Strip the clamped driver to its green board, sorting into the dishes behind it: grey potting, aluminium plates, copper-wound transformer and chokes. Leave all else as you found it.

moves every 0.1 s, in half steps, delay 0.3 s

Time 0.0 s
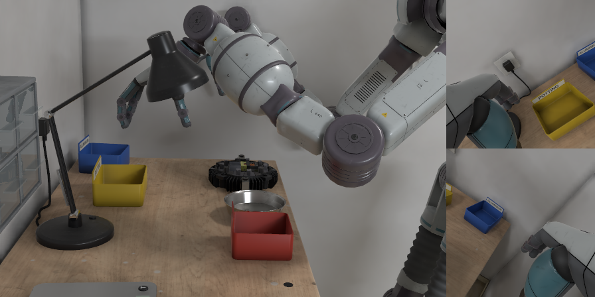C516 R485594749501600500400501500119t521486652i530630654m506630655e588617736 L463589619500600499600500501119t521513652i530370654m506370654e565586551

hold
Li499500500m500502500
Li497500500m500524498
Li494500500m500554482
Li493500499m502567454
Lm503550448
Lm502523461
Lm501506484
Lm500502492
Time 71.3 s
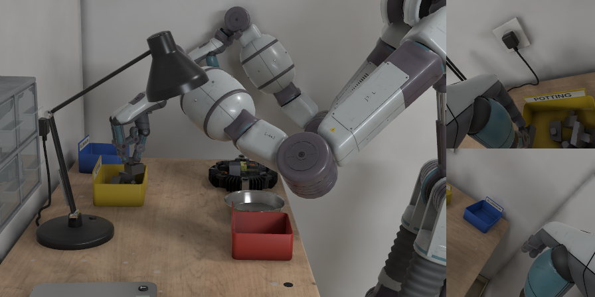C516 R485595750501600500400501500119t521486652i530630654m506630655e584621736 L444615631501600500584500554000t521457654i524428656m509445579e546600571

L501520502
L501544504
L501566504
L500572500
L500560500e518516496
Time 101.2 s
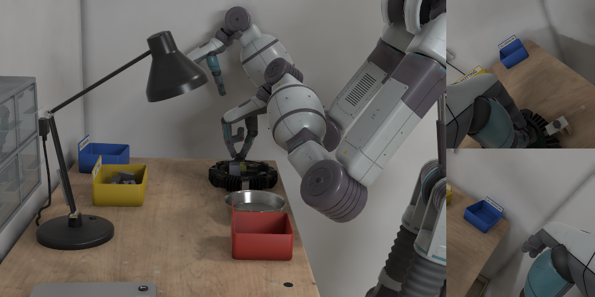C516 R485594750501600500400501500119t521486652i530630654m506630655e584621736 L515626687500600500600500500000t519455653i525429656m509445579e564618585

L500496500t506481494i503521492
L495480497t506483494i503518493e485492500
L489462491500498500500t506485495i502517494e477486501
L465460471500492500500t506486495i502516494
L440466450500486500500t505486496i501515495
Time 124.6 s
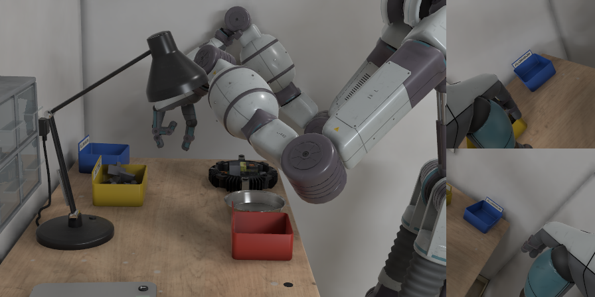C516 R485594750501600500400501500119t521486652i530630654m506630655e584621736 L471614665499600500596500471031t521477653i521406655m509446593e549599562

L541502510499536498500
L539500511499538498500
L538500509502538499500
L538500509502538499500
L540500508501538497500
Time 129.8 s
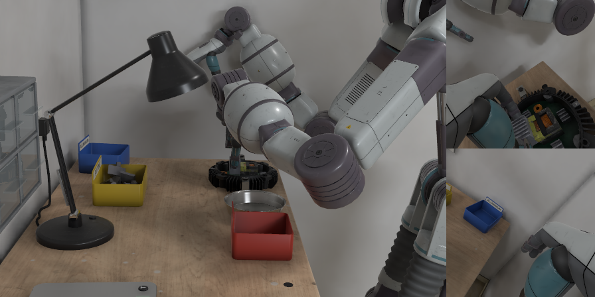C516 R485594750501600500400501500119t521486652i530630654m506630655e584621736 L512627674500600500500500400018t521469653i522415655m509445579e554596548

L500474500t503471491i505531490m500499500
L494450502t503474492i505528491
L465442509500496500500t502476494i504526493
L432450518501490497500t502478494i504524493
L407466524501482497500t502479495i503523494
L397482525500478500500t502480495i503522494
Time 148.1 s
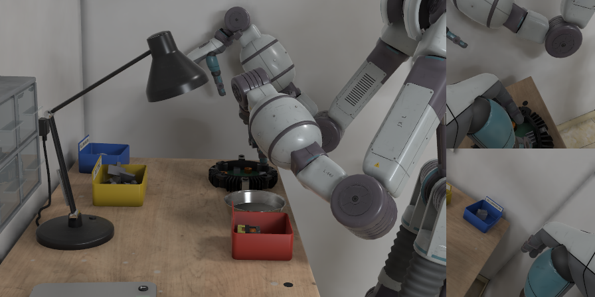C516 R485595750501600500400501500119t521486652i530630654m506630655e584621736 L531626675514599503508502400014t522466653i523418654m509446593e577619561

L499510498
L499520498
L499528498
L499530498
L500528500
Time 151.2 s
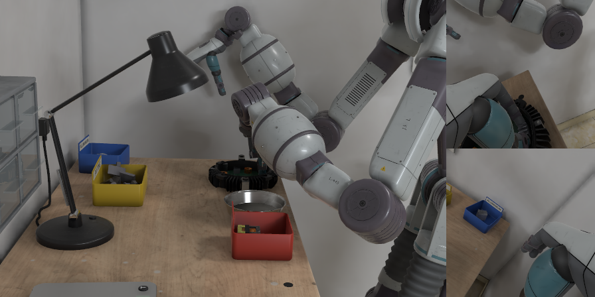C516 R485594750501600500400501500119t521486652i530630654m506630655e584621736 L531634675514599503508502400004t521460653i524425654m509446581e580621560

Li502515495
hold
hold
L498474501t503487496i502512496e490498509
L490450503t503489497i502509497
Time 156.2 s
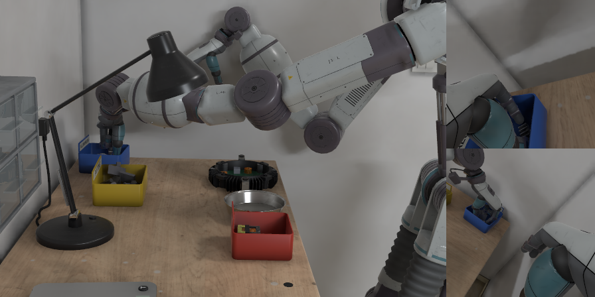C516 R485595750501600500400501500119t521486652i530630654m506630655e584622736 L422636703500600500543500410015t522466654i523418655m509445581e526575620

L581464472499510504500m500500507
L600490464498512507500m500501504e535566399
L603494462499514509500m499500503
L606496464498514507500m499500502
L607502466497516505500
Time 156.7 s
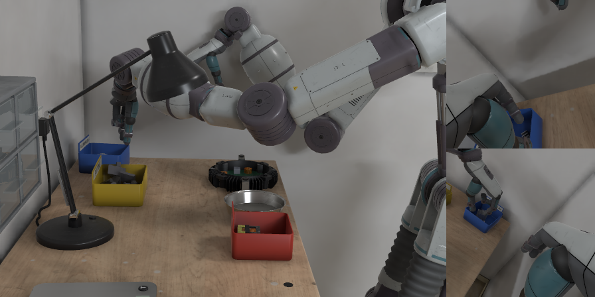C516 R485595750501600500400501500119t521486652i530630654m506630655e584621736 L435620699496600499539501408014t521466654i523418655m509446590e527580605

L607504466500516506500
L606502464500514506500m500500501
L605504462498514507500
L605502462498516507500
L606504464500516506500
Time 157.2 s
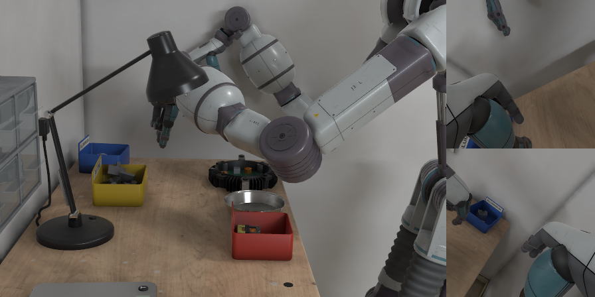C516 R485594750501600500400501500119t521486652i530630654m506630655e584621736 L466619688486599499526502403014t521466654i523418655m508446592e541596577

L606506464500514506500
L604514464500514506500
L598522466500514506500
L572534475
L542540487498504501500
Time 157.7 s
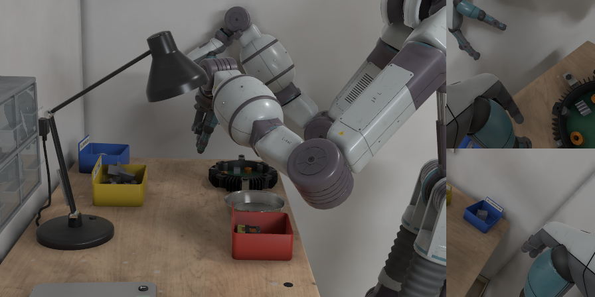C516 R485594750501600500400501500119t521486652i530630654m506630655e584621736 L491619679478597500514503401014t521466654i523418655m508446593e552601561

L518530496
L504512499
hold
hold
hold
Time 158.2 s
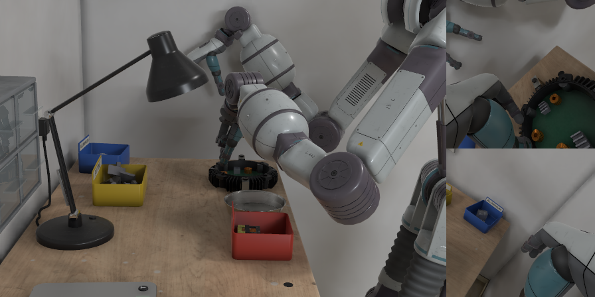C516 R485594750501600500400501500119t521486652i530630654m506630655e584621736 L505627675475597501508503400014t521466654i523418655m508446593e563605551

Le515520514
Le531542532
L501502502e539552544
L501500502500500500500e541552550
Le542550554
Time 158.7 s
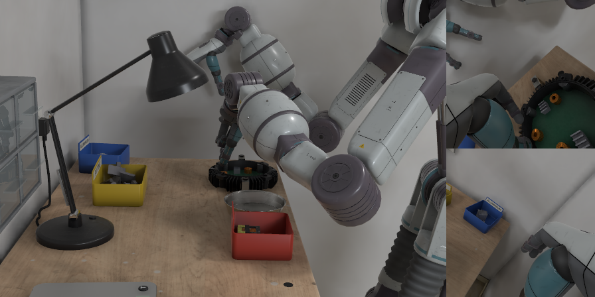C516 R485594750501600500400501500119t521486652i530630654m506630655e584621736 L504627675475597501508503400014t521466654i523418655m508446593e566609554

Le544548557
Le542544560
L500502500e530532547
Le514514523
hold
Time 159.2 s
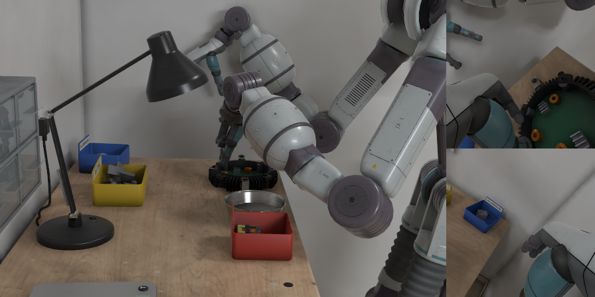C516 R485594750501600500400501500119t521486652i530630654m506630655e584621736 L504627675476597502508504400014t521466654i523418655m508446593e575620565

hold
hold
L500500500
L500502500
L503512497
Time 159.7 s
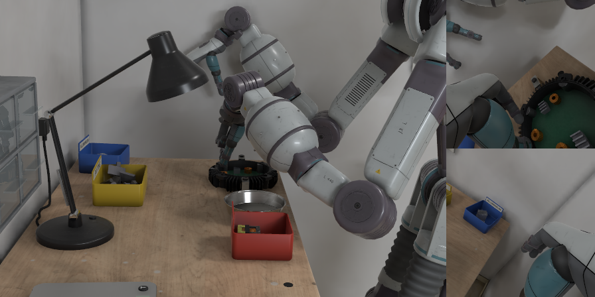C516 R485594750501600500400501500119t521486652i530630654m506630655e584621736 L504627675475597501508503400014t521466654i523418655m508446593e580624571

L503524497
L501530497
L502530499
L500526500
L498522501
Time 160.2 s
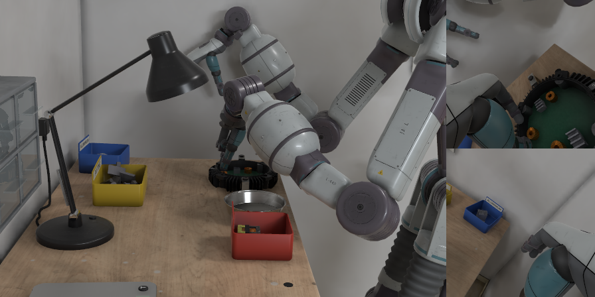C516 R485594750501600500400501500119t521486652i530630654m506630655e584621736 L505631674475597501508503400014t521466654i523418655m508446593e582625570

L501516502
L501510502
hold
hold
Lt500496500i500503500
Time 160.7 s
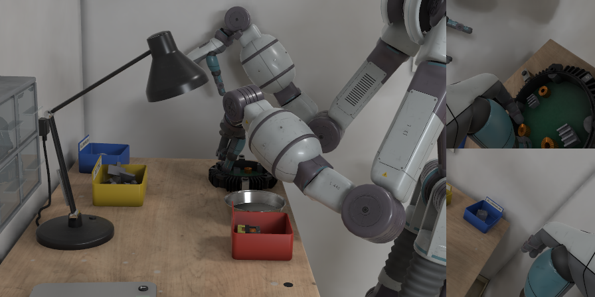C516 R485594750501600500400501500119t521486652i530630654m506630655e584621736 L505636674475597501508503400013t521466653i523418655m508446593e584626569

Lt500495500i500505500
Lt500494500
Lt501494500i500505500
Lt501494500i500501500
Lt501498499i500502499
Lt502487496i502513496m500500498
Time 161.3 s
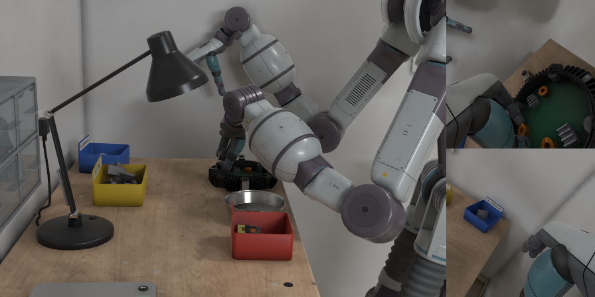C516 R485594750501600500400501500119t521486652i530630654m506630655e584621736 L505636674475597501508503400008t520462654i523422655m508446593e584626569

Lt504474490i505526490m500500496
Lt506464485i507535485
Lm500500496
Lm501500496
L503500501
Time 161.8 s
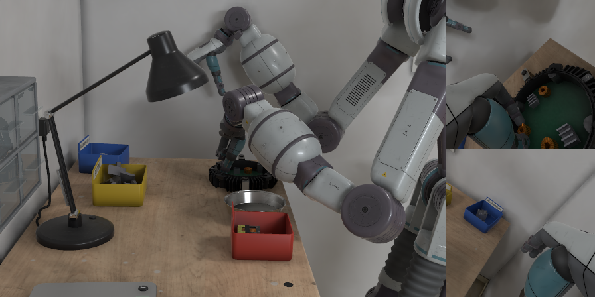C516 R485594750501600500400501500119t521486652i530630654m506630655e584621736 L505636674475597501508503400004t520459653i524424655m508446590e584626569

L503496501m500500496
L501494502
L500494500m500500496
L501494502
L501492502m500500496
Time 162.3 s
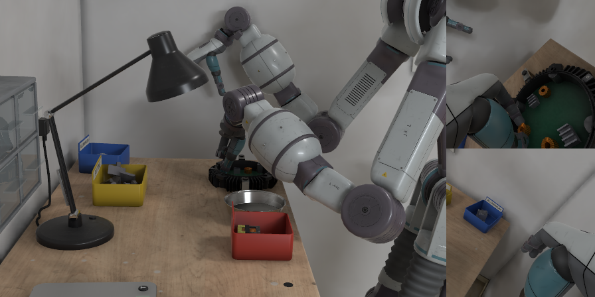C516 R485594750501600500400501500119t521486652i530630654m506630655e584621736 L505635675475597501508503400003t520458652i524424654m509446584e583626569

L500490500
L499490498
L500490500m500498498
L500490500
hold
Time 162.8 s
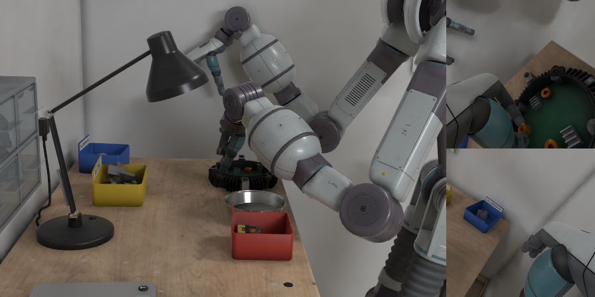C516 R485594750501600500400501500119t521486652i530630654m506630655e584621736 L505633675475597501508503400003t520458652i524424654m509446580e582625569

hold
hold
L502478499t506470488i506531487
L502456493t505476491i504525490e485494505
L509444468499500498500t505480493i504521492
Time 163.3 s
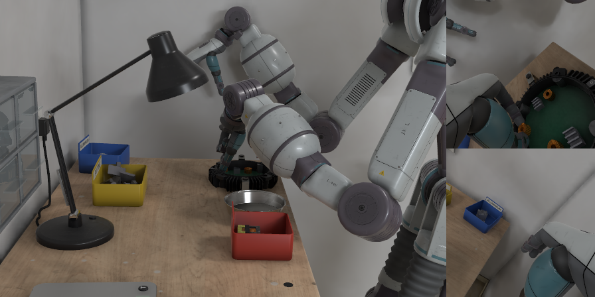C516 R485594750501600500400501500119t521486652i530630654m506630655e584621736 L505632675475597501508503400004t520458652i524424654m509444578e582625570

L518450438499502496500t504483495i503519494
L520464414500502494500t504484496i503517495
L523482402499502492500t503485496i502515496
L526494397499502492500t502486496i502514496e538484423
L524498398499502492500i502513496e544484423
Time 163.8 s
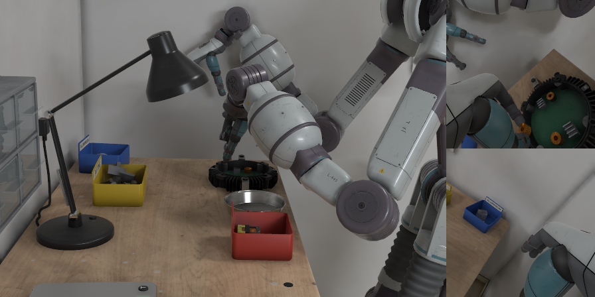C516 R485594750501600500400501500119t521486652i530630654m506630655e584621736 L508620663477597501507503400005t521460653i524424655m509444578e581622562

L526502399499502492500t502487496e546478422
L526502399498502492500t502488497i502513496e546472422
L526500397498502492500e547468424
L526500397497504490500i502512496e548466426
L524502398499502490500e551464429
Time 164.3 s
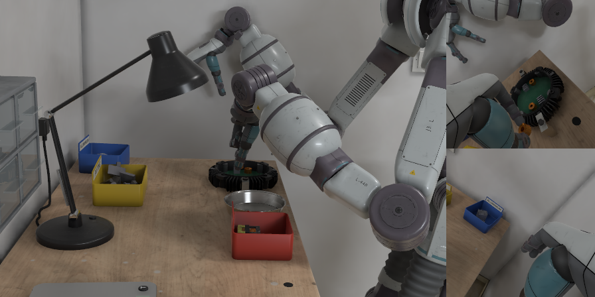C516 R485594750501600500400501500119t521486652i530630654m506630655e584622736 L514619639483599502506503400006t521460653i524424655m509444578e590618545

L524502398499502492500e553462430
L526504397498502492500t502488497e554460434
L526502399498502492500e554456439
L524498400498502492500e552456445
L524502400497504490500e551458450
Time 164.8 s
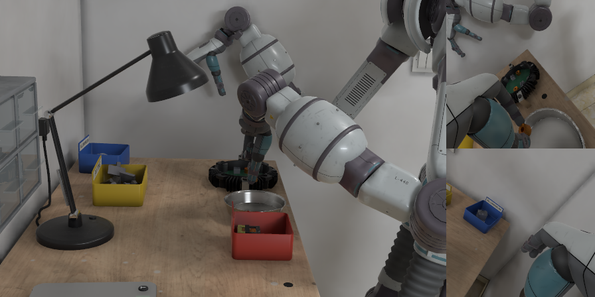C516 R485595750501600500400501500119t521486652i530630654m506630655e584622736 L523619609490600502503502400006t521460653i524424655m509444578e608607521

L524504400497504490500e550458454
L524500398498502492500e550460459
L524502400498502492500e552464464
L526508405e548470474
L520508424497500497500
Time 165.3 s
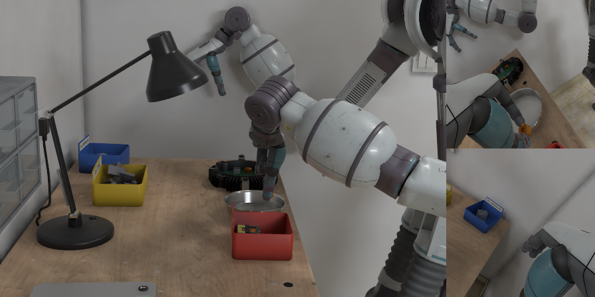C516 R485594750501600500400501500119t521486652i530630654m506630655e584621736 L529619585496600501501501400006t521460653i524424655m509444578e619598510

L514514447
L506508473
L501502491
hold
hold
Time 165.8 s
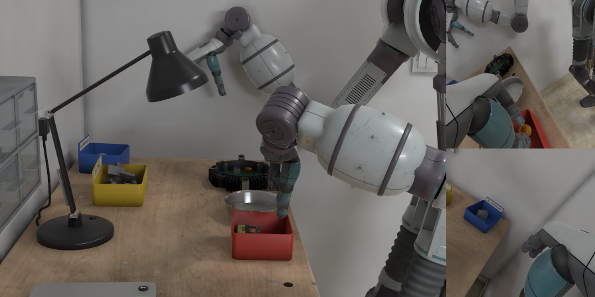C516 R485594750501600500400501500119t521486652i530630654m506630655e584622736 L534621565499600500500500400006t521460653i524424655m509444578e632591504

L501522502499502498500
L499546503
L498566501
L500574500
L502562499
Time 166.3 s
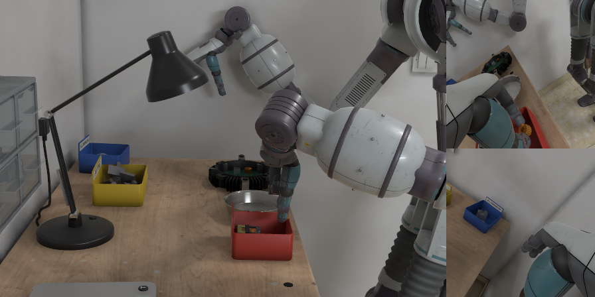C516 R485594750501600500400501500119t521486652i530630654m506630655e584621736 L534624565500600500499500400006t521460653i524424655m509444578e632591504

L500538500501500502500t501491498i501508498
L500518500t500497499i500503499
L500508500t500501500i500499500
hold
Lt500501500i500499500
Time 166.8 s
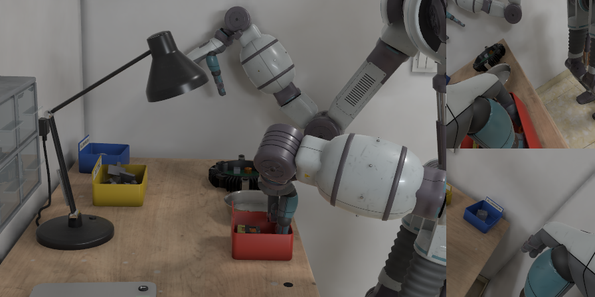C516 R485594750501600500400501500119t521486652i530630654m506630655e584622736 L534639565500600500499500400006t521461653i524424655m509444578e635595508

Lt500502500i500499500
Lt500503500i500497500
L500498500t500504500
L500478500i500496500
L498452501t500503500i499497500e492492494
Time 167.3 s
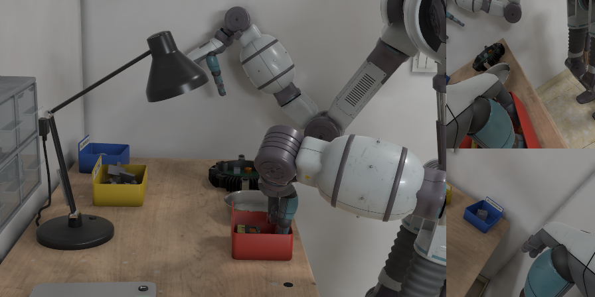C516 R485594750501600500400501500119t521486652i530630654m506630655e584622736 L534639565500600500499500400008t521461653i524423654m509444578e635596508

L497424505t500502500m500501504
L499412517t500501500i499500500m500502508
L496432552501494496500m500502509
L490462587500488494500m500499506
L488482605501484491500m500499505e447528524
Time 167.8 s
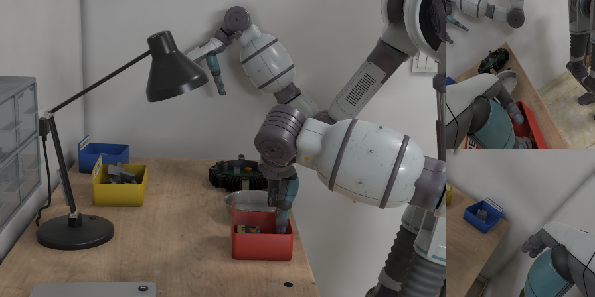C516 R485594750501600500400501500119t521486652i530630654m506630655e584621736 L534624566500600500499500400014t521466653i523418654m509445582e632592505

L487492609503482491500m500500503e448538534
L488498611503480491500i500499500m500500503e448542542
L488500611503478491500m500500503e448546548
L489500609503478491500e451548556
L489502609506478492500e453550562
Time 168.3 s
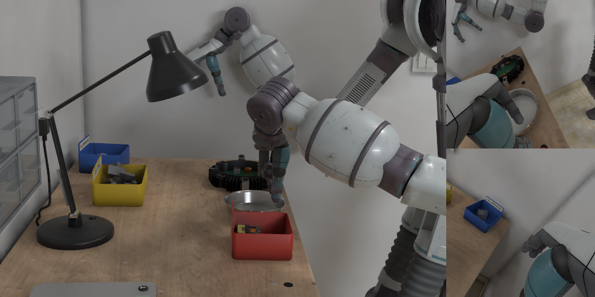C516 R485594750501600501400501500119t521486652i530630654m506630655e584621736 L531619592508600500514499401014t521466653i523419654m509445590e618599511

L487498609506480492500m500500501e454550567
L489504611505480490500i500501500e456550573
L489500609504478492500e457548577
L491502608504478492500e463546579
L491502608506478492500e466544583
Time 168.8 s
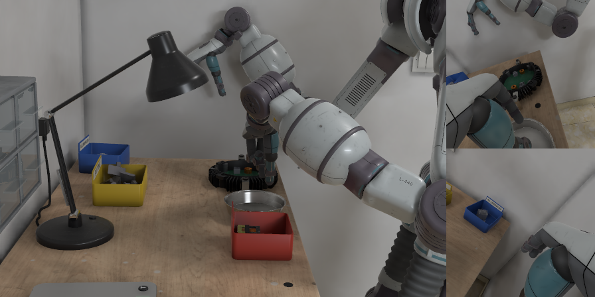C516 R485595750501600501400501500119t521486652i530630654m506630655e584622736 L529619619516599505531499405014t521466653i523418655m509445592e606609524

L489498609506478494500e468540584
L488502607506480494500e473538586
L488502607506480494500e476536590
L488500607506478494500e481532592
L490506606506478494500e490530592
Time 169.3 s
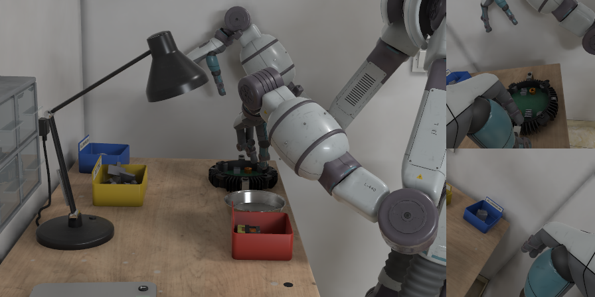C516 R485595750501600501400501500119t521486652i530630654m506630655e584622736 L526619651522597513551500414014t521466653i523418655m509445592e593622551

L492514606506482494500e495526588
L493526597507484496500e502524579
L495536569504490499500e513520553
L498540539
L499526515
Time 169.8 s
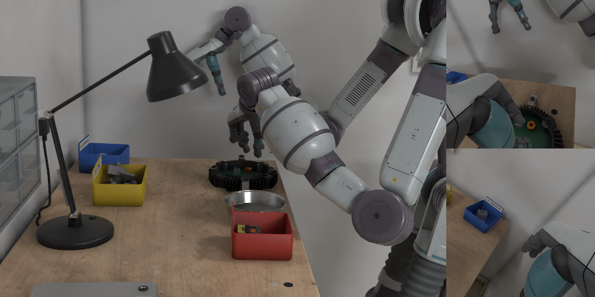C516 R485594750501600501400501500119t521486652i530630654m506630655e584621736 L523621677526594521564500423014t521466653i523418655m509445592e589628570

hold
hold
hold
L496510501
L494520502502498499500
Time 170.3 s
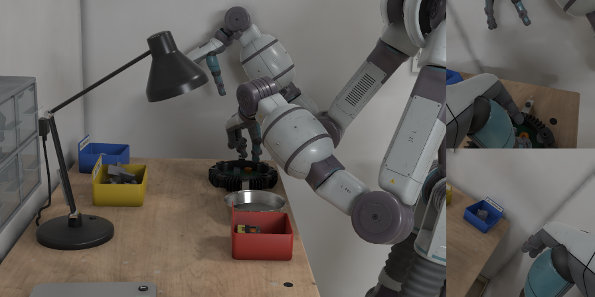C516 R485594750501600500400501500119t521486652i530630654m506630655e584621736 L523627684525594523567500426014t521466653i523418655m509445593e591631578

L496528501
L499532498500500500500
L500530500
L502526499
L500518500
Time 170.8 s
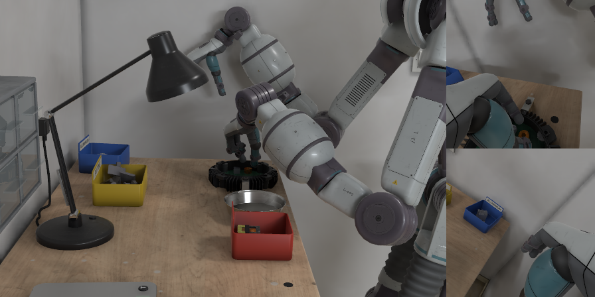C516 R485594750501600500400501500119t521486652i530630654m506630655e584621736 L522632685525594524567501426014t521466653i523418655m509445593e594632577

L500514500
L501510502i500498501
L501508502i499497501
Lt500497500
Lt500495500
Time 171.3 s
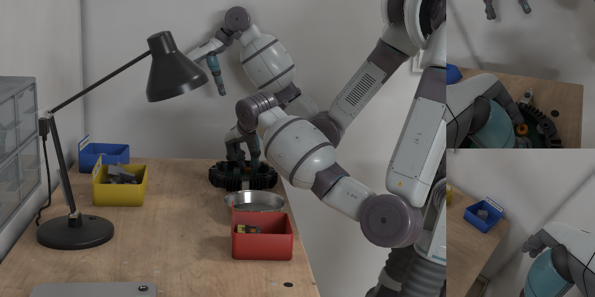C516 R485594750501600500400501500119t521486652i530630654m506630655e584621736 L522636684525594524567501426013t521466653i523420654m509445593e596632576

Li500498500
Lt500495500
Lt500495500
Lt500495500
Lt500494500
Lt500494499
Lt499493499
Lt499493499
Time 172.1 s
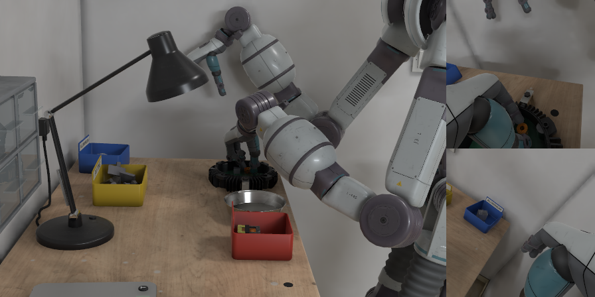C516 R485594750501600500400501500119t521486652i530630654m506630655e584622736 L522636684525594523567501426009t522461654i523419655m509445593e596632576

Lt500493498i501505499
Lt501480493i503519494m500501497
Lt502469486i505531488m500501496
Lt503465485i506533487
L501504502m500500496
L501500502m500500496
L501496502m500500496
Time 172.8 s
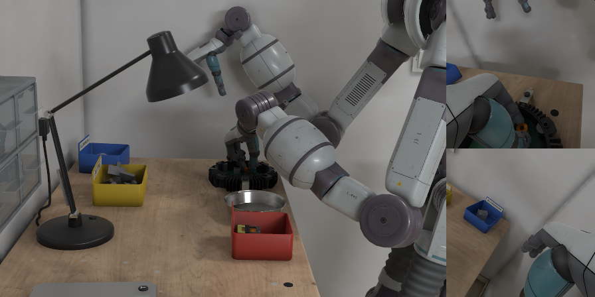C516 R485594750501600500400501500119t521486652i530630654m506630655e584622736 L522636684525594523567501426003t523457653i523421654m509446590e596632576

L499494503m500500496
L501492502
L501490502m500500496
L501486502
L500484500m500499497
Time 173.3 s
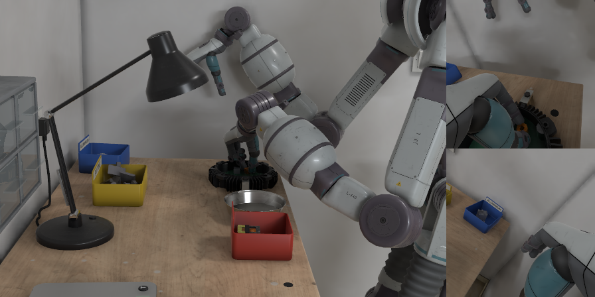C516 R485594750501600500400501500119t521486652i530630654m506630655e584621737 L522636684525594523567500426003t522457653i523422654m509446584e596632576

L500492500
L500492500t510467486m500499498
L500492500
L500496500
hold
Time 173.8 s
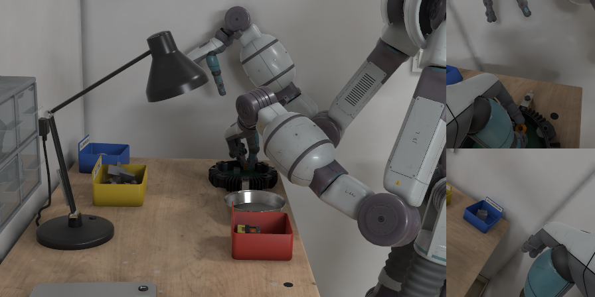C516 R485594750501600500400501500119t521486652i530630654m506630655e584621736 L522633684525594524567501426002t517455652i524422654m509445580e594632577

hold
L499478498t510469487i505529488
L501454491t509476491i503523492
L501442464498502501500t509480493i501519493
L503450432496506501500t509483494i498517494e486484456
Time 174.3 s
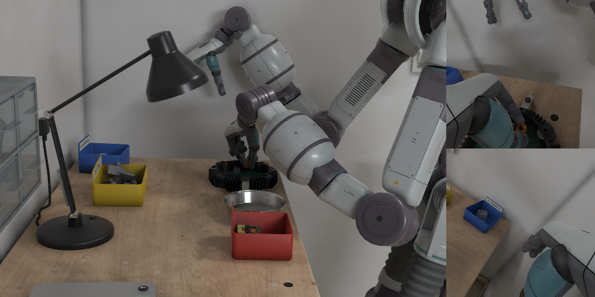C516 R485594750501600500400501500119t521486652i530630654m506630655e584621736 L522632685525594524567501426002t519456653i524422654m509445579e594632577

L504464408495510504500t507485495i500515495e500482435
L507482397494512506500t504487496i501513496
L505494393494512506500t502487496
L505500391494512506500t501488497i502512497
L505500393494512508500t501489497e531470412
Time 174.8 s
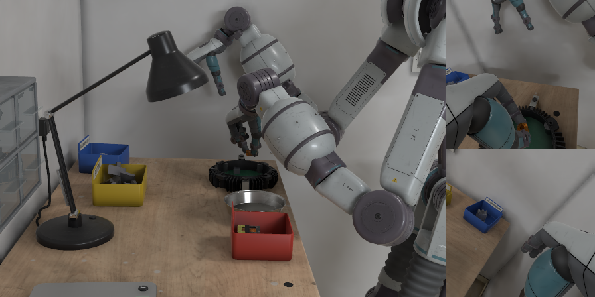C516 R485594750501600500400501500119t521486652i530630654m506630655e584621736 L523619669523595520563501423003t525456653i523420654m509445579e591627564

L505502393494512506500i501511497e534468416
L505500393494514506500e534464417
L504500394494514508500t500489496e537460419
L506502395494512508500t500489497e542458421
L508502394494512506500e545456425
